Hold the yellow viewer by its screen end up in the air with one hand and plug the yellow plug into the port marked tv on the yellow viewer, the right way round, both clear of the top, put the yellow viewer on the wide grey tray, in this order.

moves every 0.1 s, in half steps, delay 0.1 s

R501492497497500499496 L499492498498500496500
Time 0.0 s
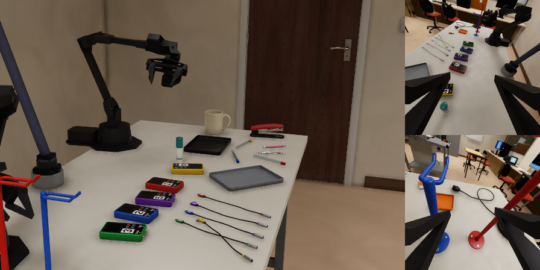C516 R416607473578544455467467412066 L463583698486551415401487509066

R500482496495500498500 L502492499499502494500
R500466496487502498485 L505492497499506489500
R497440499475502495500 L509492495500514482500
R493416504463504495481 L514492493499522473500
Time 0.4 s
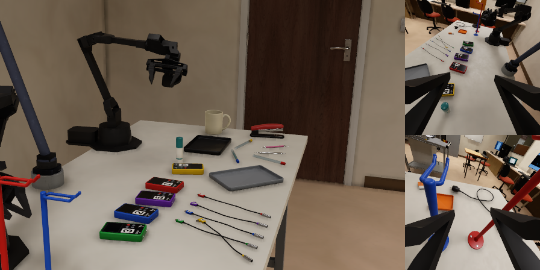C516 R416605473578542453467463413049 L463583698486552416401491511066

R494394519453500493500 L519492492498532462500
R499374537445496495484 L521494493496540454500
R514366549446482501500 L523494492495546448500
R530368557455468510500 L525496491494548446500
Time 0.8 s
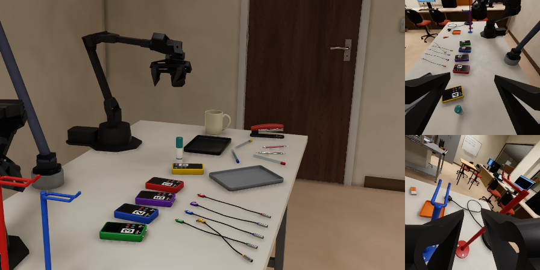C516 R416589478579527445467443425024 L466584697481555418406514532066

R549390551471454522500 L524496490494550446500
R563416542487446532500 L524498490494550446500
R577444525497442538500 L526500489494550446500
R584462514500442543500 L527502491493552447500
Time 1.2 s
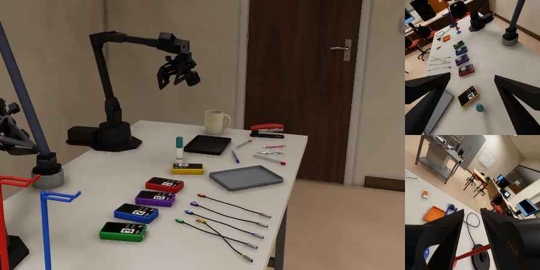C516 R423576485587532462493433426024 L470585696476558422424538553066

R591476511498442544500 L528502490492552450500
R600484513496442545500 L527502488490554451500
R607496518494442544500 L527504488490554451500
R615504525490442546500 L527504486490556451500
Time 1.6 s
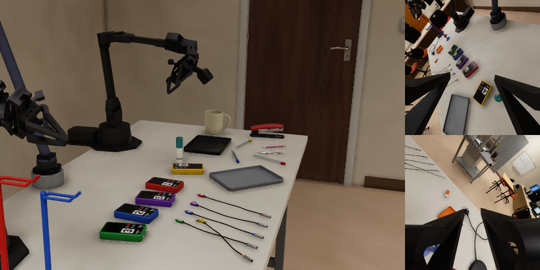C516 R440574487582558495539438432024 L474587694470563429462561570066

R621516533487444543500 L527506486488556452500
R624524543484446542500 L527506486486556453500
R623532548482450539500 L526508484485556454500
R620536557480452535500 L526508484486556456500
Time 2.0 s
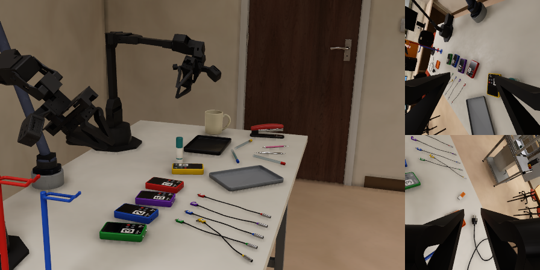C516 R459579493563577513572449453024 L479589692465567435503571571066

R613542565478456532500 L524510485486558456500
R609546574477458530500 L524510485484558456500
R602548582475460526500 L523510483484558456500
R596548587476462524500 L525512482483558459500
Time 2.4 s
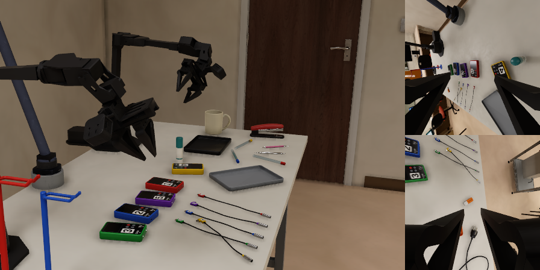C516 R477588505543589516589461478024 L482593690461571441542571557066

R588550594474464520500 L525512482483560459500
R581552598474466518500 L525514482482562462500
R572554602474468516500 L525514482482562462500
R564556604473470514500 L523516483480562463500
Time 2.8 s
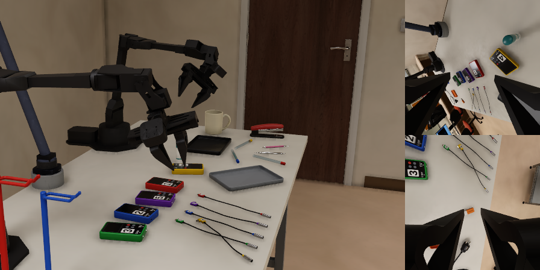C516 R489597518529595512596471499024 L486596688458574447570564533066

R557558608474470511500 L522516482480562466500
R551558613473472509500 L522518482480562466500
R545558616474472507500 L522518482481562467500
R540556619474472507500 L521516480479562468500
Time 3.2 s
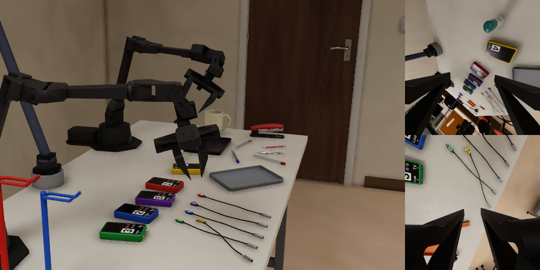C516 R498611538519598500596482520024 L490601685454577456587548493066

R533556618473472505500 L521516480479562468500
R526554618474474502500 L521518480477564469500
R517556613474476502500 L519520481478564471500
R511558607475478504500 L519520481479564473500
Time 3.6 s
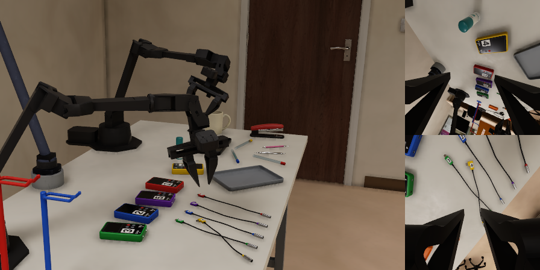C516 R502621555515598490593489535024 L493605683452579462586532460066

R507564587477482508500 L518520479477564474500
R504570563480488513500 L518520479478566475500
R503568535483492516500 L517522477476566476500
R503560514486496516500 L516524478477566478500
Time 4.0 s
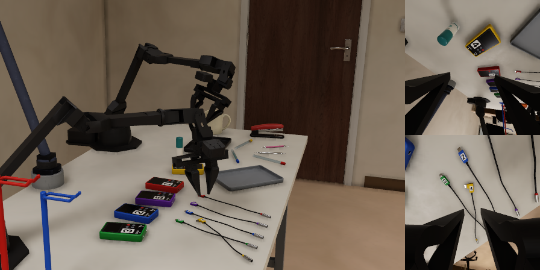C516 R502637570508597477589503546024 L496611679451582471564512424066

R503544501491500514500 L514524479477566478500
R504528498493500508500 L515524481476566481500
R502510499497500504500 L514530479476564481500
R504496500 L514538479477562483500
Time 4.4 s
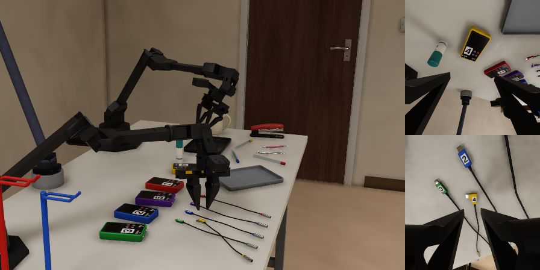C516 R502645569500596472588513546024 L498617676450584479531495405066

L506556481481552485500
L498574483485538490500
L489572488492522493500
L486556494495512494500
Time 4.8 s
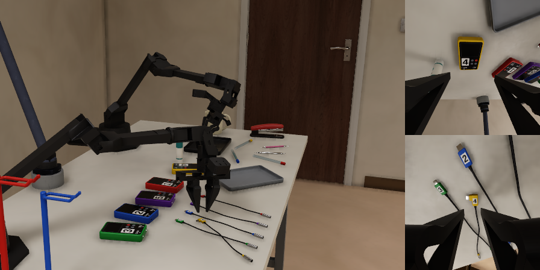C516 R502646569500596472588514546024 L498629674450585485505485401066

L486534499496504493500
L491518500
L496502500
hold
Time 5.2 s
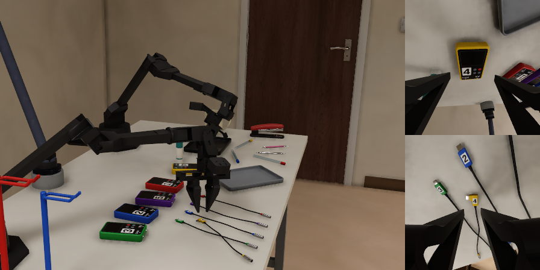C516 R502646569500596472588514546024 L496637674450585485504485401066

hold
hold
R505484502501500497500 L503476496
R508484498502500499500 L501492497496500497500
R509486495 L501512497497500504500
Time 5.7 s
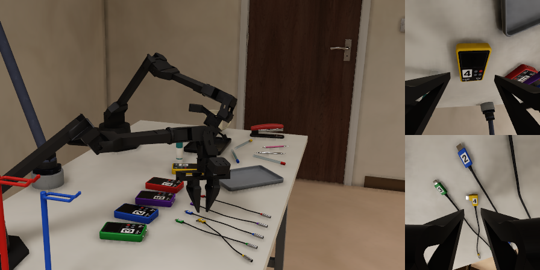C516 R502646569499596471588514546024 L496638675450585485504485401066

R510490493503498501500 L500526496498500505500
R510494493503498501497 L500538496499500507500
R509498495503498501500 L503532494497500504500
R508500498503500501500 L503524494
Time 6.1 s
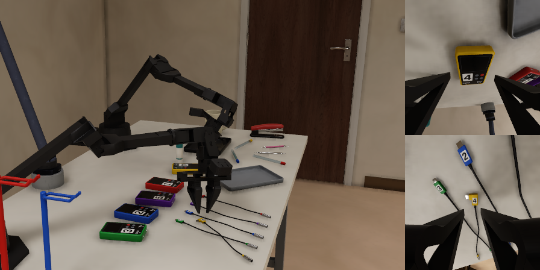C516 R502647569497596472587516547021 L495643674447583486504486401066

R509498500 L503518494
R507496501502500499500 L501512493
R506494499 L502506490
R506490499501500497497 L503496485496500497500
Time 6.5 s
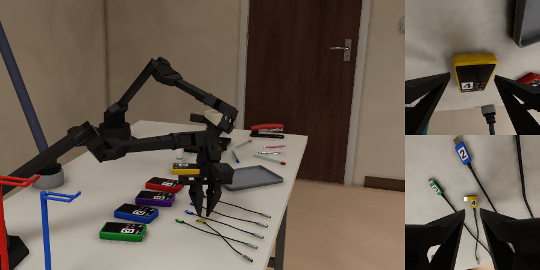C516 R502649569496596472587517547021 L495647674446583486504485401066

R506486499501500497497 L504492482
L505488479
hold
hold
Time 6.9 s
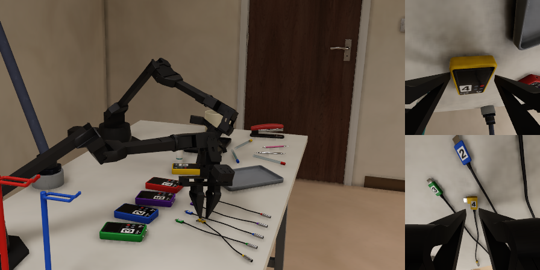C516 R502650569495596472586518547018 L495648673446583485504485401066

hold
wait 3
R506494499 L505492488
R504504500501500497496 L505496488
R504508500 L505498488501500497500
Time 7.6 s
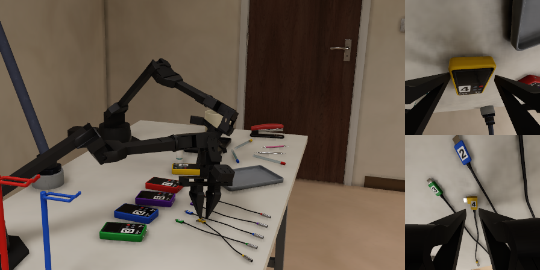C516 R502650569495596472586518547016 L495649672446583485504485401066

R504508500 L503500489507500496500
R504502500 L503500489514500497500
R504498500 L503500492519502497500
L501500493520502499500
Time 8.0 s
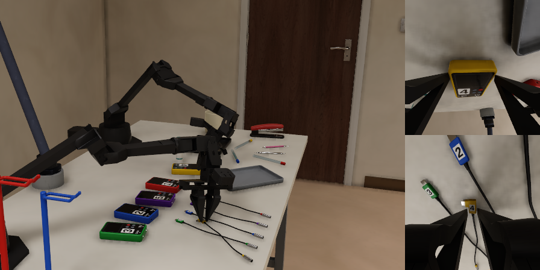C516 R503652569495596472586518547014 L496650672447584489505490401066

R503494501 L502498495517502498500
R503492501501500497485 L503494494511502499500
hold
R502492499499500498500
